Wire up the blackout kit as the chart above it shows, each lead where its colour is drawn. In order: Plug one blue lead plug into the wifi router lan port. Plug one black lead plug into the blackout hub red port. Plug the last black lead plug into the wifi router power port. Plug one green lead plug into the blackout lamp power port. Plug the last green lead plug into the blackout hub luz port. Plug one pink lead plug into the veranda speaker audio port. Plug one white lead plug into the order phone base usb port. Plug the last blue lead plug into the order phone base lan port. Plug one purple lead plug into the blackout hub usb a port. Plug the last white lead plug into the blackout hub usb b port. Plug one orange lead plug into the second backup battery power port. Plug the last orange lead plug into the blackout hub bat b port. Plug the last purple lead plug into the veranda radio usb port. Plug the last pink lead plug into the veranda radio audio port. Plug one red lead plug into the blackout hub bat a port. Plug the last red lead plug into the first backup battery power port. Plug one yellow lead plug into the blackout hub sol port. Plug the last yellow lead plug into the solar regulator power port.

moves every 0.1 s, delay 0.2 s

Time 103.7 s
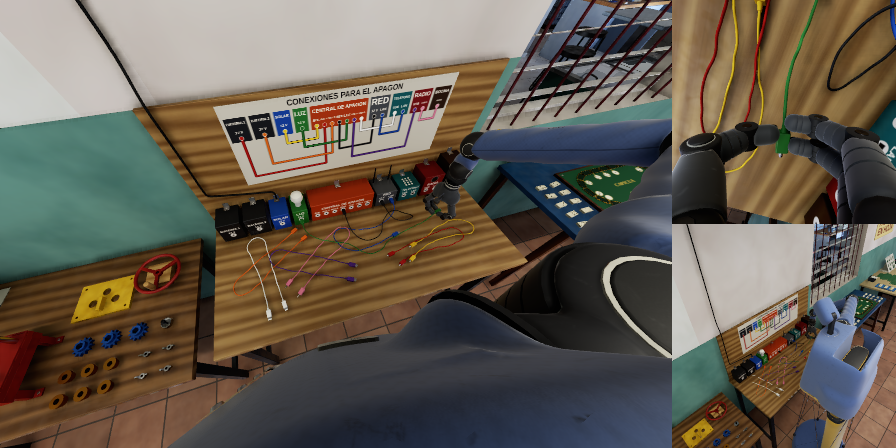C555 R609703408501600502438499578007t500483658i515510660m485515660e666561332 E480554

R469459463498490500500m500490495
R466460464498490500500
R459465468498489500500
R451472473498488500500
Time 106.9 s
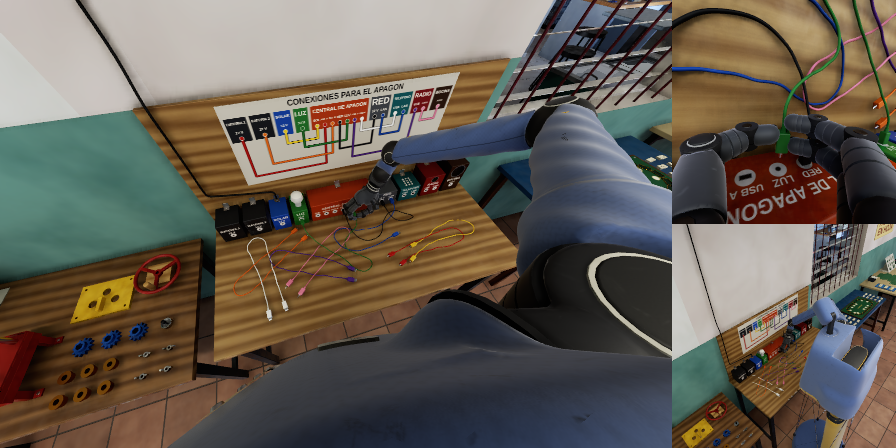C555 R519716413463592488412461471007t500483658i515509661m485515660e626576370 E480554

R500499499
hold
R500500499
hold
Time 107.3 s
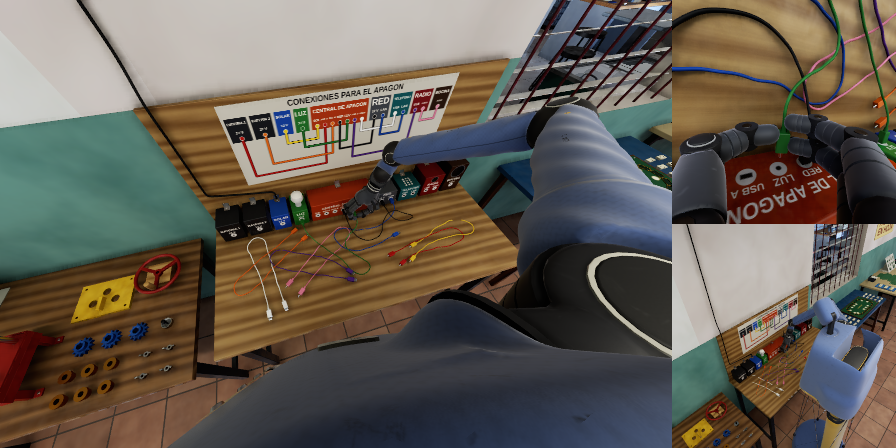C555 R519716413463592488412461471007t500483658i515510661m485515660e626576370 E480554

hold
hold
hold
hold
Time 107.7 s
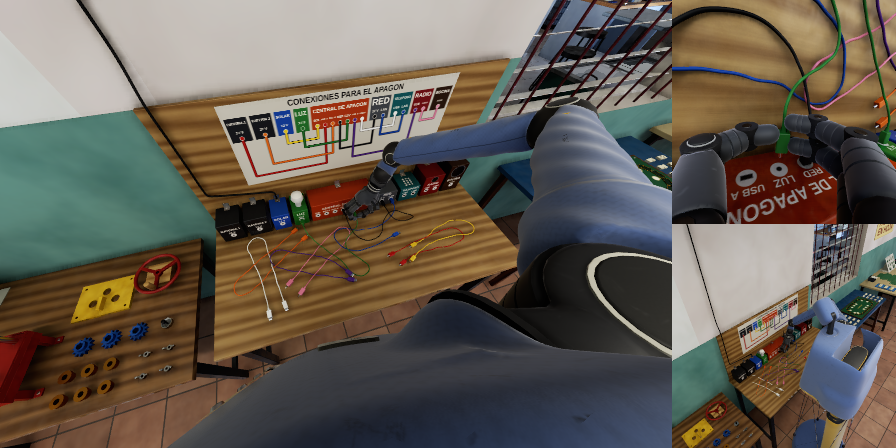C555 R520717413463592488412461471007t500483658i515510661m485515660e626576370 E480554

hold
R498499503500499499500
R497498507499498499500
R497497508
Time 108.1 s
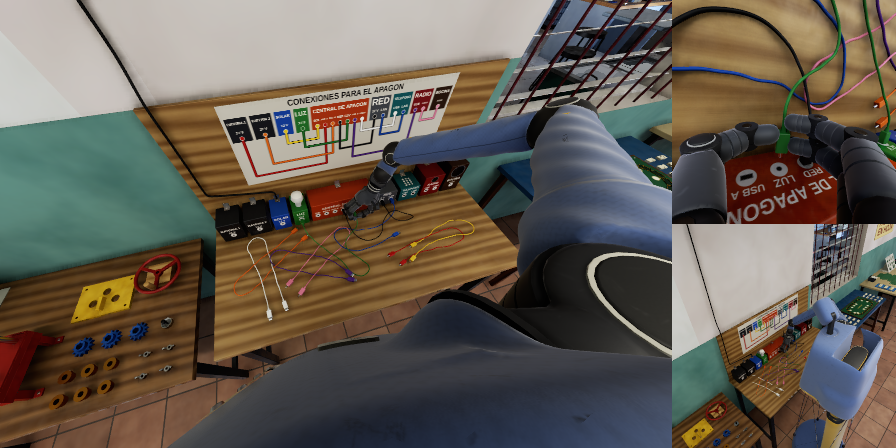C555 R519717414464592488412462470007t500483658i515510661m485515660e625576371 E480554

R497497506500499499500
R499498504
R499498504
R498499504
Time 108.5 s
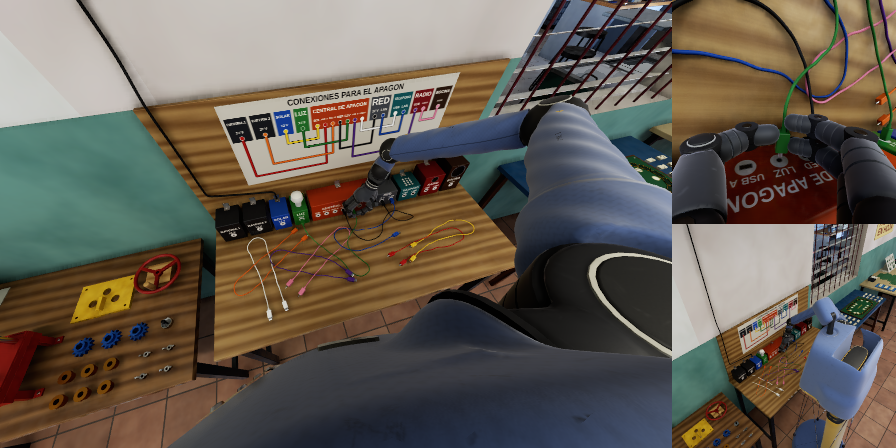C555 R519716417465593487412463470007t500483658i515510661m485515660e623576372 E480554

R497499504
R498498504
R498498505t500509496i500492496m500491496
R497498506t500510495i500491495m500490495
